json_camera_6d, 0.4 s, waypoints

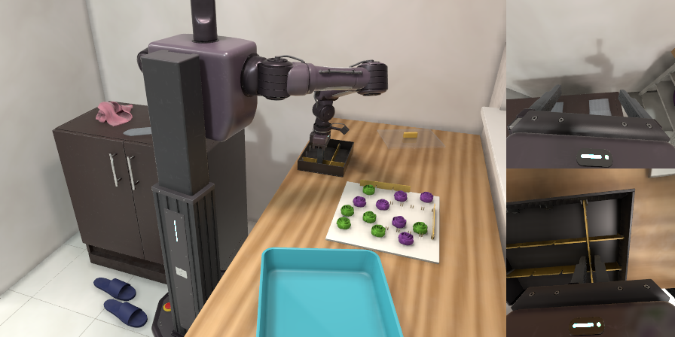R 268 -34 1675, 3 88 48, -36 46 -81, 15. L -164 -398 1933, 24 23 94, 88 35 -31, 110. Base. Camera 809, -2 -88 -48
{"right": {"position": [0.268, -0.034, 1.675], "rotation": [0.933, 0.153, -0.325, -0.358, 0.459, -0.813], "gripper": 0.015}, "left": {"position": [-0.164, -0.398, 1.933], "rotation": [0.402, -0.908, 0.118, 0.884, 0.352, -0.308], "gripper": 0.110}, "base": [0.000, 0.000, 0.000]}

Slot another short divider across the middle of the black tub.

{"right": {"position": [0.278, -0.083, 1.636], "rotation": [0.933, 0.153, -0.326, -0.359, 0.459, -0.813], "gripper": 0.015}, "left": {"position": [-0.164, -0.398, 1.933], "rotation": [0.402, -0.908, 0.118, 0.884, 0.352, -0.307], "gripper": 0.110}, "base": [0.000, 0.000, 0.000]}
